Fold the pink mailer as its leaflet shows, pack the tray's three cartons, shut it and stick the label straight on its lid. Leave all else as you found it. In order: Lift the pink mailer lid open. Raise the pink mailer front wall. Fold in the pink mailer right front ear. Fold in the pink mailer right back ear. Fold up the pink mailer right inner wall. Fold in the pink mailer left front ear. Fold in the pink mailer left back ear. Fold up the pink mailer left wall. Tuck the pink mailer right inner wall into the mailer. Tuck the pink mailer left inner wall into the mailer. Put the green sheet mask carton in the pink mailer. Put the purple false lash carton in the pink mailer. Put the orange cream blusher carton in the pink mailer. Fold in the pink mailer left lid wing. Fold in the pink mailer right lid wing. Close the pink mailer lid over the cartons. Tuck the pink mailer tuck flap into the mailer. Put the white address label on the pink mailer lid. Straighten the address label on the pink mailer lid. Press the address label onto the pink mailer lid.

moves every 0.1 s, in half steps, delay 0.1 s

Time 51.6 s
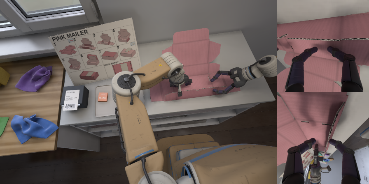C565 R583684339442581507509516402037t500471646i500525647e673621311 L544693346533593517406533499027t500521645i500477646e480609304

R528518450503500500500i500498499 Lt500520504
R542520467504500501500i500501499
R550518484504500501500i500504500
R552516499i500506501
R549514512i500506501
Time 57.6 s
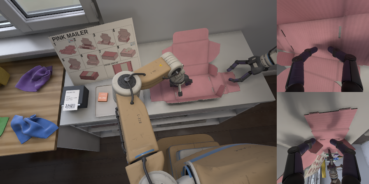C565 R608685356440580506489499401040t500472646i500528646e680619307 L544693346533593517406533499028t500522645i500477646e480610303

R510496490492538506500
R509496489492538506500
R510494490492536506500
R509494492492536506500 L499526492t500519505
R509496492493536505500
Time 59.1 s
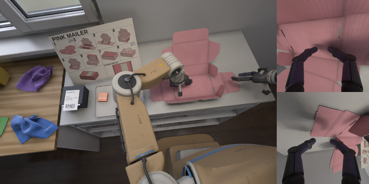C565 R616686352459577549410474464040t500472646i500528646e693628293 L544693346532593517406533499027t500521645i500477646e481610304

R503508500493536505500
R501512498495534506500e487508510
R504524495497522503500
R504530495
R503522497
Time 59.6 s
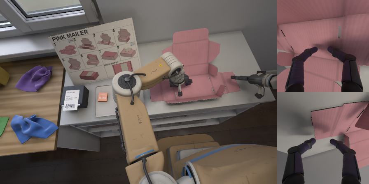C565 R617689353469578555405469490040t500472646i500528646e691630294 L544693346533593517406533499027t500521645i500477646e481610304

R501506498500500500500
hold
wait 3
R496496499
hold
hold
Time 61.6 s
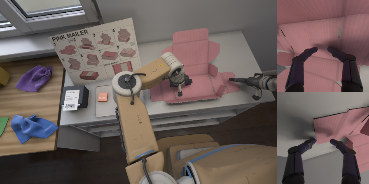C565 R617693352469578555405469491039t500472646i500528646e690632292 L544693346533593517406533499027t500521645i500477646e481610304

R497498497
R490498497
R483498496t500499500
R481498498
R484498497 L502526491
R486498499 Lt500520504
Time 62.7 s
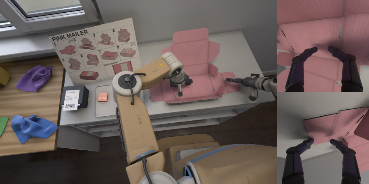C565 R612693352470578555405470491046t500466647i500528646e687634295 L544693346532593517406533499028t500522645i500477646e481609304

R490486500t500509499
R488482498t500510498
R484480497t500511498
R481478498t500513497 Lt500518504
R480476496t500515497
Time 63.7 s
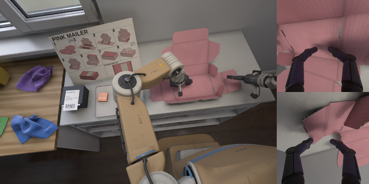C565 R610684352471578555405471491046t500465647i500528646e683630301 L544693346532593517406533499028t500522645i500477646e480610303

R473486496t500522495
R471488494t500520496 Lt500517504
R471494494
R475500495
R485504493t500502500
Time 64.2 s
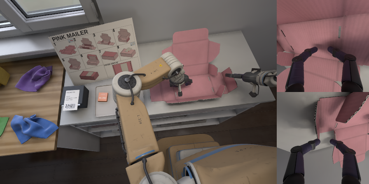C565 R605680352470578556405470491024t500487641i500528646e679628305 L544693346533593517406533499027t500521645i500477646e480610303

Rt500495503
Rt500490504
Rt500487505
Rt500484505
Rt500483505 Lt500519505
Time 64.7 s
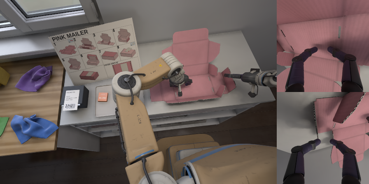C565 R604679351469577555405469490027t500485643i500528646e679628305 L544693346533593517406533499027t500521644i500477646e480610303

Rt500483504 L502526491
Rt500485504
Rt500491502
R493506499t500499501
R498494499t500503500i500503500
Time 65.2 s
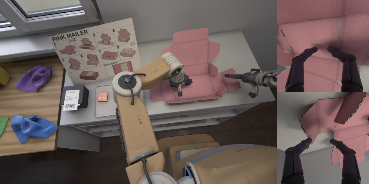C565 R605680351470578555405470491051t500460648i500528646e679628305 L544693346532593517406533499027t500521644i500477646e481610304

R508474499t500506499e516478500
R521468499495498506500i500505500e533468491
R531480500487494515500t500503499e555478468
R534496502481490523500t500499499i500505500
R536506504478486526500
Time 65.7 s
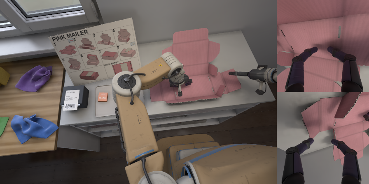C565 R610676351463579549408463490050t500466647i500532646e685624302 L544693346533593517406533499027t500521644i500477646e481610304

R532512503480486528500t500495500i500506500
R526518503480488528500i500504500
R517522504480488528500t500495500i500506500
R510526503478488526500 Lt500519505
R503528503478488526500t500496500i500505500
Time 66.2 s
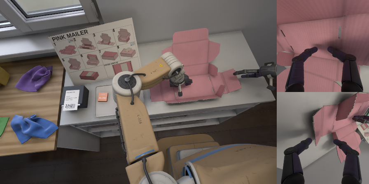C565 R616681352439574528421439490062t500460646i500539646e695624292 L544693346532593517406533499027t500521644i500477646e481610304

R493528502480488525500
R477522499483490520500t500495500i500505500
R457510496
R444496493t500495500i500505500
R442482491i500504500 Lt500520506
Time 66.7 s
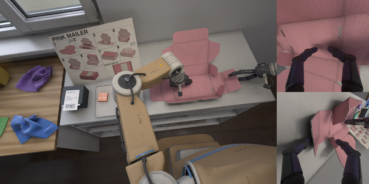C565 R610686351426566513433426493074t500454646i500545647e690629295 L544693346532593517406533499027t500521644i500477646e481610304

R447470492t500495500i500505500
R454456493i500504500
R455446494t500495500i500506500
R455446494t500497500i500504500 L499526492
R453448495t500496500i500506500
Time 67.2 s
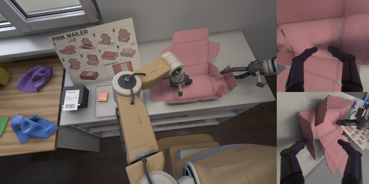C565 R596675350426566514433426493092t500443646i500552647e684628301 L544693346532593517406533499027t500521646i500477646e481609304

R447452495i500504500
R441458493500500503500t500497500i500505500
R438466493 Lt500520504
R448476494i500503500
R471488497t500502500
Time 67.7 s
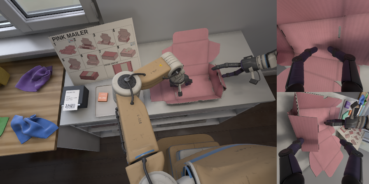C565 R582665349426566514433426493104t500437645i500558647e676626307 L544693346533593517406533499027t500521645i500477646e480610304

hold
hold
Rt500503501
R513504500t500500501i500503500
R544516503 Lt500520504
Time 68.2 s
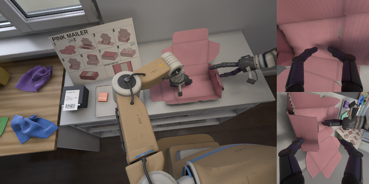C565 R582665349426566514433426493103t500439646i500559647e676626307 L544693346533593517406533499027t500521645i500477646e480610303

R566532505t500497501i500504500
R567548506t500496500
R557558503
R543562499e521512478
R524554496t500501500
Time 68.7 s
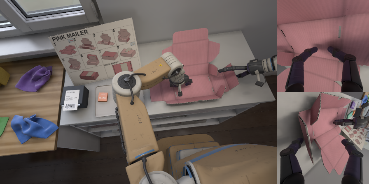C565 R597676350425565513434426493111t500435646i500563647e684629301 L544693346533593517406533499027t500521645i500477646e480610303

R498536496
R477518494
R465506495
R463496495501500493500
R455486494502500478500
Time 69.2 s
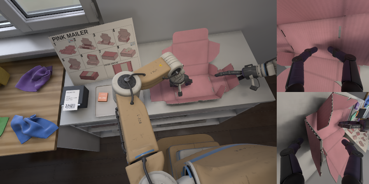C565 R594684349426566513433426493110t500436646i500563647e683632300 L544693346533593517406533499027t500521645i500477646e480610303

R454482493504500467500
R458486494503500461500
R460492495503500461500
R464498496503500461500
R468504495503500461500t500501500e409448544
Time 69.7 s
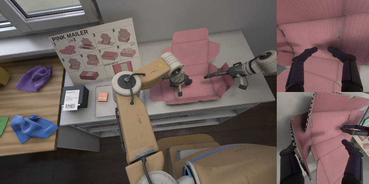C565 R582682348452586516412453491111t500435646i500563647e663624314 L544693346533593517406533499027t500521645i500477646e480610304

R471508494503500461500e406434539
R475510495505500460500t500502500e401434530
R480514496505500460500e392444518
R484518497505500463500e391452506
R484522497506500461500t500502501e386454494
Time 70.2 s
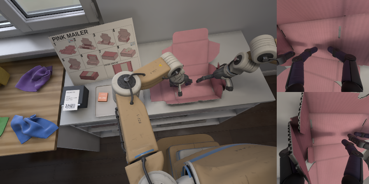C565 R578686347482597518402483490110t500436646i500563647e643611320 L544693346533593517406534499027t500521645i500477646e480610303

R490522497504502467500e394468488
R494518498502502478500e432484485 Lt500520505
R498518499502500488500e459498490 L502524491
R498518499502500491500e469506490 L502524491
R500514497e475504495
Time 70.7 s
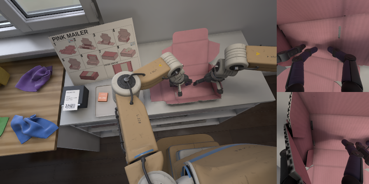C565 R577691348503598521401506490109t500437646i500563647e621604318 L544693346533593517406534499027t500521645i500477646e480610304

R500506497500500497500
R500502497
hold
hold
R501504498 Lt500521505
R501510498
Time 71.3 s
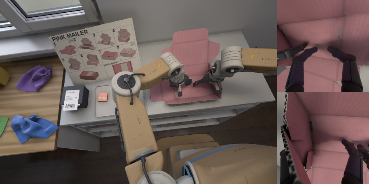C565 R576693348506597521401508490110t500437646i500563647e618604317 L544693346533593517406534499027t500521645i500477646e480610304

R500514497
R500514497
R500516497
R500518497t500504502
Rt500505502
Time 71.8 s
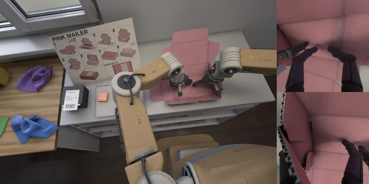C565 R576693348507597522401509490113t500434645i500563647e617605317 L544693346533593518406534499027t500521645i500477646e480610304

R500518497t500506502
Rt500507502
Rt500508502
hold
R500520497t500508502 L501514493
L501490496
Rt500507503 L494468495501506498500t500523504i500497500
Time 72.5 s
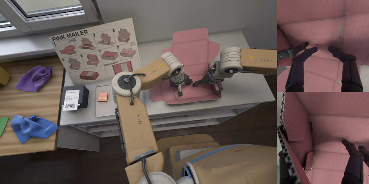C565 R577694348506597522401509490112t500436645i500564646e617605317 L545693346533593517406534499030t500524646i500477646e481610304

R498520496t500507503 L480454489508518499500
Ri500498501 L474454484516526500500t500498498i500495500
L471466484517530501500t500487497
Rt500509503 L471480484516532503500t500486497
L470490486516532503500t500491498
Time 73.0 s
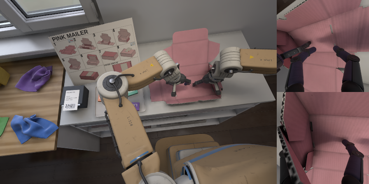C565 R577693348507597522401509490112t500435646i500563646e617605317 L539683343536591520408532521045t500535647i500473646e472604301

Ri500498501 L467496486516530503500t500496499
Rt500509503 L467498486516530503500
L470498486516530503500e465492476
R500522497 L470498486516530503500
L469498487517530501500
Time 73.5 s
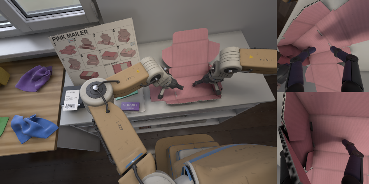C565 R577693348507597521401510490111t500436646i500564646e617604317 L530682340540589523418524551040t500529646i500472646e461602295

L469500487517530501500
L469498487517530504500
Ri500497501 L470496486517530504500
R500520497 L472496487516530503500
Rt500509502 L469498487516532503500
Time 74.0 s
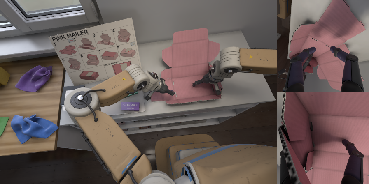C565 R577693348507597521401509490111t500436646i500564646e617604317 L522682336545586525435511575040t500529646i500472646e451602287

L469496487516532503500
L469496487516530503500
L476502482519530502500
Rt500507502 L489512470519532502500
Rt500506502 L499518460517532504500
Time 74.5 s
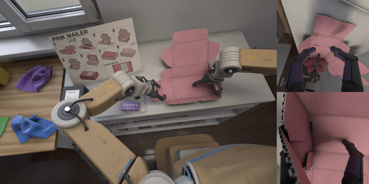C565 R576693348507597522401509490109t500438646i500563646e617604317 L514682332550583525460496592040t500529646i500472646e444602279

L502520457519532502500
Ri500496501 L503522458519532502500
Rt500506502 L510520466516528503500
Rt500505502 L524520481512522502500
R500520497 L543518502e522508533
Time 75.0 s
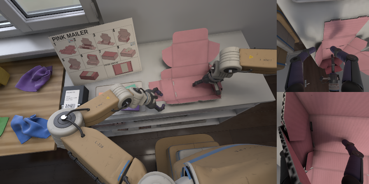C565 R576693348507597521401509490109t500437646i500563646e617604317 L515688322555580523487480597040t500529646i500472646e440606273

L546512520e530510543
L529502537e526506534
L513492547500500500500e524496530
L511482550
Rt500507502 L516480547
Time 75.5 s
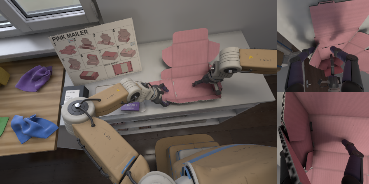C565 R576693348507597522401509490110t500436646i500563646e617604317 L523690331555580522490480597042t500529646i500470647e447608282

L527484543i500502500
Ri500497502 L538486539i500503500
L545490527
L553494515i500504500
L556502502
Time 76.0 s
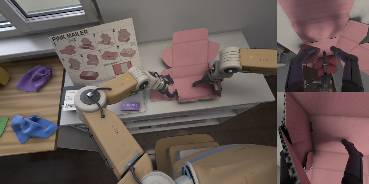C565 R576693348507597521401509490109t500436646i500562647e617604317 L532687341555580522490480597041t500529646i500471647e455606290

L532502493
L483496489
Ri500498501 L442494491
Ri500498500 L427496494496500499500i500499500
L424498505491500498500i500498500
